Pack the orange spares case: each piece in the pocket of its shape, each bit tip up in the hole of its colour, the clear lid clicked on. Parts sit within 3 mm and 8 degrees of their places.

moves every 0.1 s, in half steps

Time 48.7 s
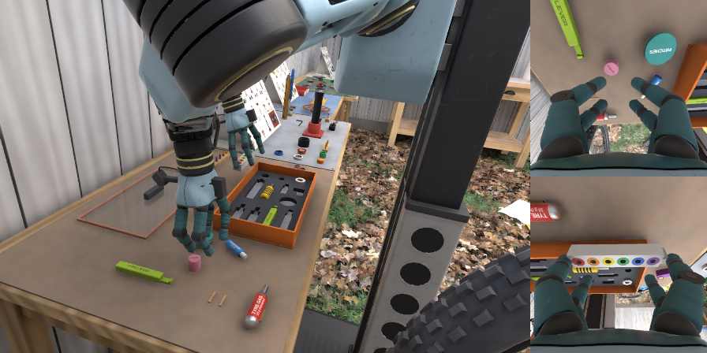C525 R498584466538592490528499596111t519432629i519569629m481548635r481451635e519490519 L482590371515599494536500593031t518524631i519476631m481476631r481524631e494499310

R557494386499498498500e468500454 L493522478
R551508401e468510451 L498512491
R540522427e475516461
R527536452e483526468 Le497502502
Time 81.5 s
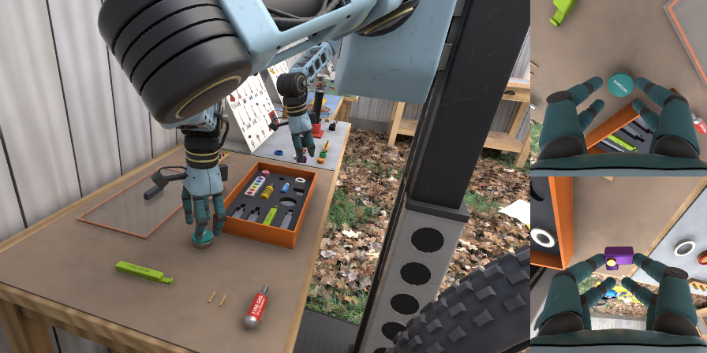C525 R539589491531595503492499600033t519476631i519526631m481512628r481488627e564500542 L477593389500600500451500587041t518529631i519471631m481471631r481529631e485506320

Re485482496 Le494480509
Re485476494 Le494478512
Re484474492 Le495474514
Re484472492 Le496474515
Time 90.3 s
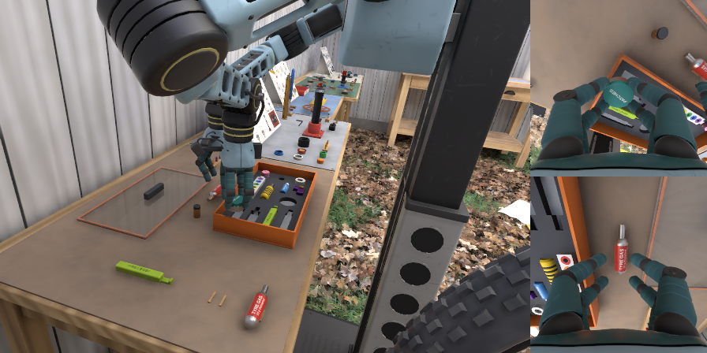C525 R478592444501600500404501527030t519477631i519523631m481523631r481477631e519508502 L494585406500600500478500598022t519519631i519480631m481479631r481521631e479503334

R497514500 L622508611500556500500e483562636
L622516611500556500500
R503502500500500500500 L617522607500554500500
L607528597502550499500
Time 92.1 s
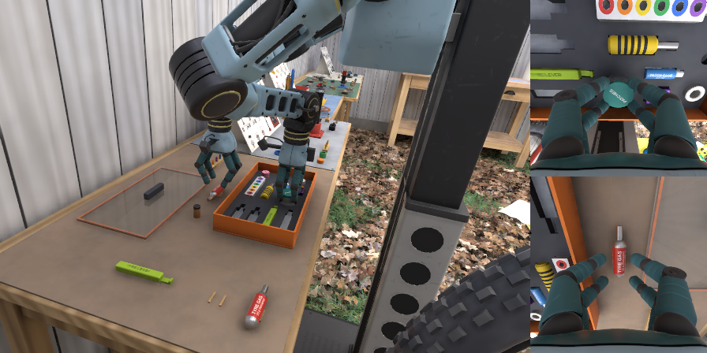C525 R477593444500600500404500528030t519477631i519523631m481523631r481477631e519508501 L523594434500600500527500596022t519519631i519480631m481479631r481521631e483520373

L500520500
L502514499
hold
hold
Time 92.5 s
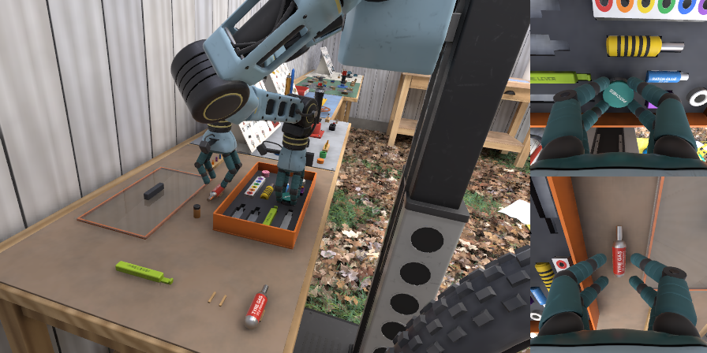C525 R477593444500600500404500528030t519477631i519523631m481523631r481477631e519508501 L523597434500600501527499596022t519519631i519480631m481479631r481521631e483520373

hold
hold
R502506499 Lt500496499i500506498m500507498r500493498
R502516499500502500500 Lt500499500i500499500m500499500r500499500
R500528497 Lt500502500i500498500m500498500r500502500
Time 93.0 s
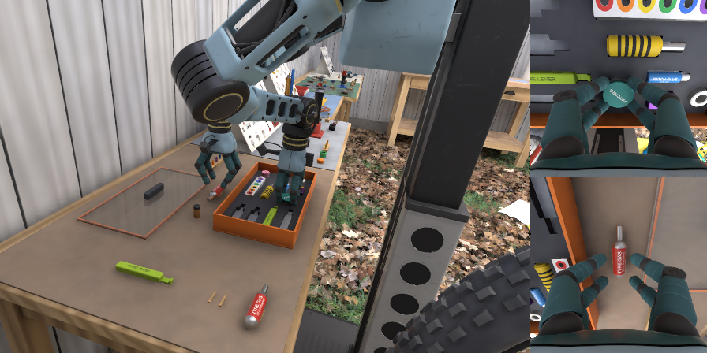C525 R477594444500600500404500528030t519477631i519523631m481523631r481477631e519509501 L523597434500600501527499596022t519519631i519480631m481479631r481521631e483520372

R499538498501502502500t500506500i500495500m500495500r500505500 Lt500504500i500496500m500496500r500504500
R500538500501502502500 Lt500505500m500497500r500504500
R500532500t500506500i500495500m500495500r500505500 L503496500t500503500r500503500
R502520499t500506500i500495500m500494500r500505500 L503482500t500503500i500498500m500499500
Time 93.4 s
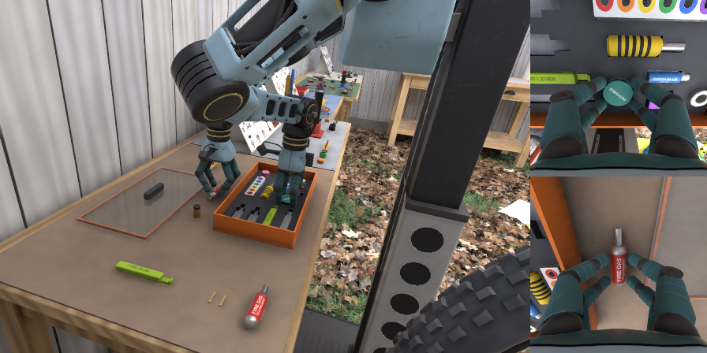C525 R477600444500600500404500530021t519482631i519519631m481519631r481481631e520511498 L523597434500600501527499596031t519524631i519476631m481474631r481525631e483520372

Rt500506500i500495500m500495500r500505500 L500464497
Rt500500499i500495500m500497500r500502500 L490442487499492498500
Rt500504498i500496498m500495498r500504498 L478428474499484496500i500499500
Rt500507497i500491496m500490496r500509496 L458432451498468494500
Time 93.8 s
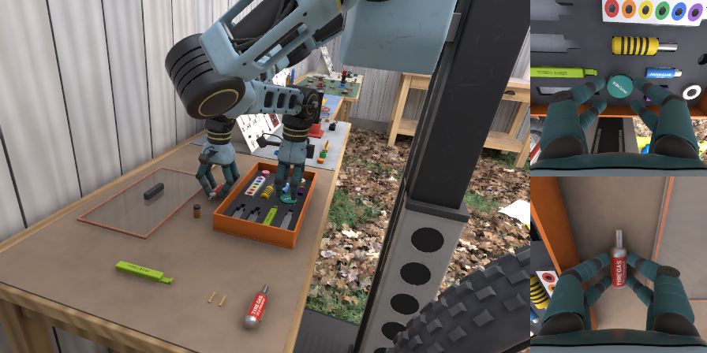C525 R477601444500600500404500530018t519483631i519517632m481517632r481483631e520512497 L522590433501600501524499597034t519525631i519475631m481474631r481526631e481518370

R502498499t500511496i500487494m500486494r500514494 L441448432497456490500t500506500i500494500m500494500r500506500
R502484499500504500500i500487495r500513495 L421468409498442487500t500518500i500482500m500482500r500518500
R505464496500510500500 L408484392499430483500t500529500i500471500m500471500r500529500
R508440491500524500500t500509497 L396494376501420482500t500532501i500468501m500468501r500532501
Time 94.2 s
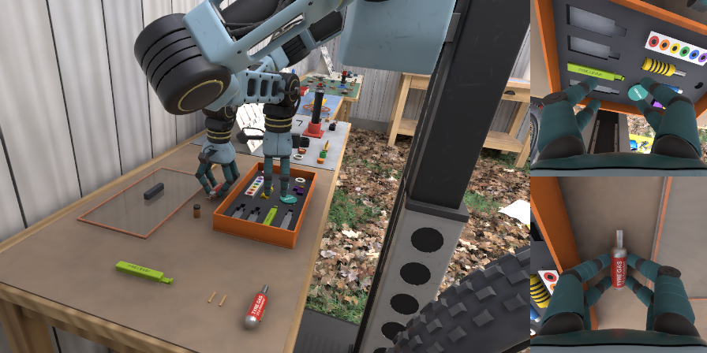C525 R477599444500600500405500531016t519484631i519517631m481516631r481484631e520511498 L512584421507600502498499600064t519542632i519461631m481460632r481540632e478512352

R512422486500538500500 L387498365503414480500i500475500m500475499r500526499
R516424478500554500500e501490517 L380500358505408481500t500513499i500484499m500484499
R521438474500568500500 L376500353507406482500
R524460469500584500500 L376500353509406483500
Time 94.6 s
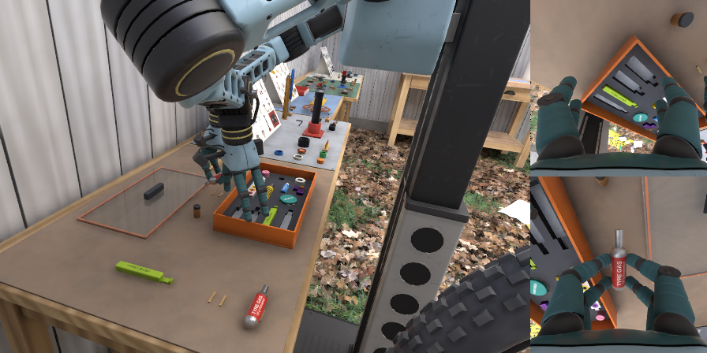C525 R479589441500600500415500553016t519484631i519516631m481516631r481484631e520509501 L494584400516598509453499588111t519565631i519435631m481435631r481565631e484501324

R529478465500596500500 L378498356511408484500
R531492461499606498500 L384498364513412488500
R533496457500614500500 L392498374514418489500
R535498453498624501500 L404498387514428492500
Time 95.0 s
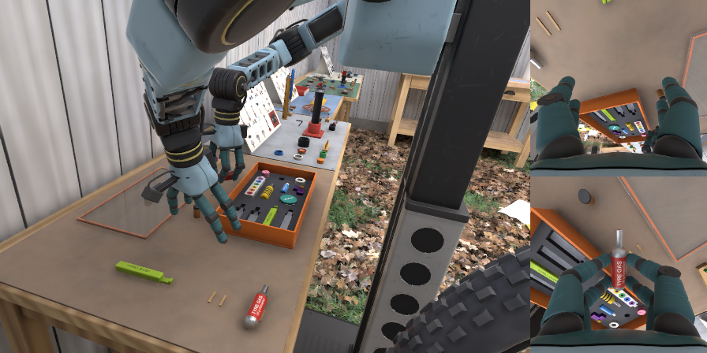C525 R482586436500600500447500585016t519484631i519516631m481516631r481484631e521513499 L478584382517596522421500561111t519566631i519434631m481434631r481566631e495489309

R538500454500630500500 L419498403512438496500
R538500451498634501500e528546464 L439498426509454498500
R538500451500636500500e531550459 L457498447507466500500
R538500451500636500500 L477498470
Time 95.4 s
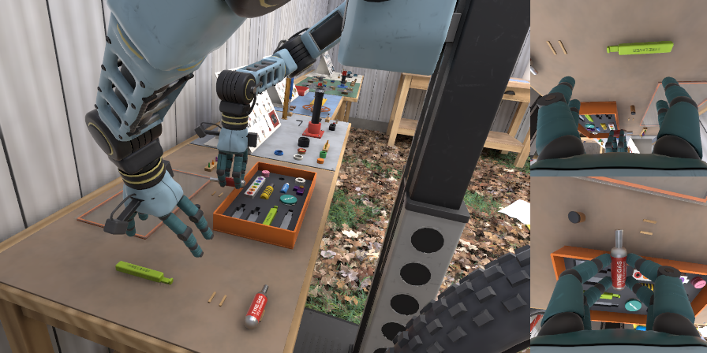C525 R488586428500600500521500598016t519484631i519516631m481516631r481484631e525519494 L465584366511594533405500531111t519566631i519434631m481434631r481566631e500484305

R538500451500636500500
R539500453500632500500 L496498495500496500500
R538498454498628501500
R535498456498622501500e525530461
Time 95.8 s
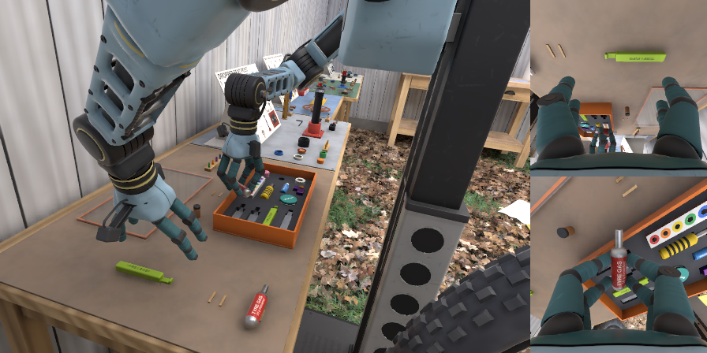C525 R494586420500600500579500561016t519484631i519516631m481516631r481484631e530526488 L463583364509593535404500527111t519566631i519434631m481434631r481566631e501483305

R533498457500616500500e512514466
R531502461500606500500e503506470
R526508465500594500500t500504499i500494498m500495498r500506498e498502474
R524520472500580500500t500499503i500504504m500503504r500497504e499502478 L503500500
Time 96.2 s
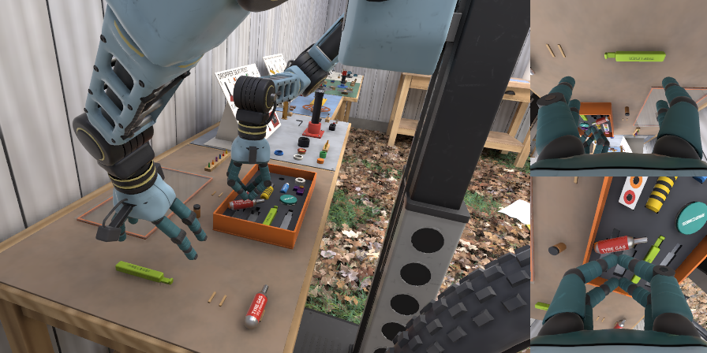C525 R498586414500600500600500507000t519492628i519506627m481506627r481493627e532528483 L463583364509593535404500527111t519566631i519434631m481434631r481566631e501483305

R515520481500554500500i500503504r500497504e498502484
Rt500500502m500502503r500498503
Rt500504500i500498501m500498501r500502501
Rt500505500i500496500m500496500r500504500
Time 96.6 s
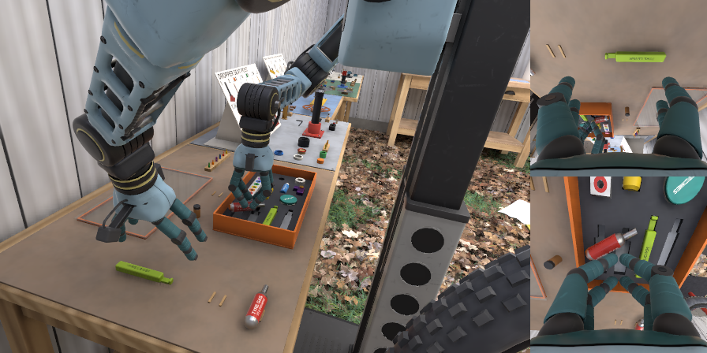C525 R500589411500600500599500484000t519492631i519509631m481509631r481491631e531528481 L463584364509593535404500527111t519566631i519434631m481434631r481566631e501483305

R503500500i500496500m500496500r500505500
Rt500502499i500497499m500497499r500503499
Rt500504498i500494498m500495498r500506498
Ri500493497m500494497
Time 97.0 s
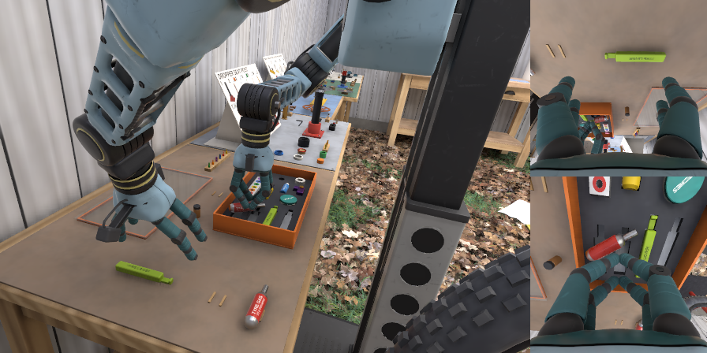C525 R500589411500600500599500484000t519494631i519507631m481507631r481493631e531528481 L463584364509593535404500527111t519566631i519434631m481434631r481566631e501483305

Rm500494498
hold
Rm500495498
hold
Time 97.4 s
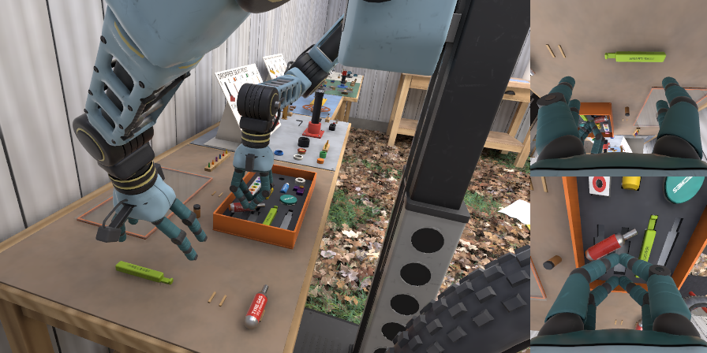C525 R500589411500600500599500484000t519495631i519507631m481506631r481494631e531529481 L463584364509593535404500527111t519566631i519434631m481434631r481566631e501483305

Ri500495498
R501498502500504500500t500502499i500496498m500496498r500504498 L500502503
R501496504500512500500t500496500i500502499m500503499r500498499 L491512504
R500494507500524500500t500487500i500512500m500512500r500488500 L479524509
R498494511500542500500t500483500i500516500m500517500r500483500e504502505 L467542513
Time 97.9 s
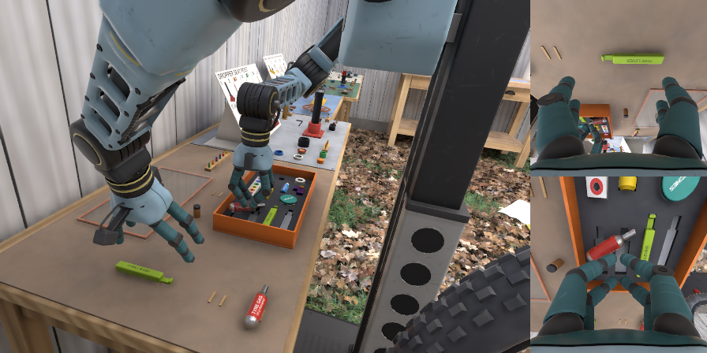C525 R500589412500600500597500477009t519487631i519512631m481512631r481488631e532529481 L462586365510593535404500527111t519566631i519434631m481434631r481566631e500485305

R496492515500560500500t500486500e500500510 L464550515
R495492519500578500500e500498513 L471550512
R494494522500590500500t500498500m500503500e499496516 L480542507
R495498524500596500500r500499500e507502512
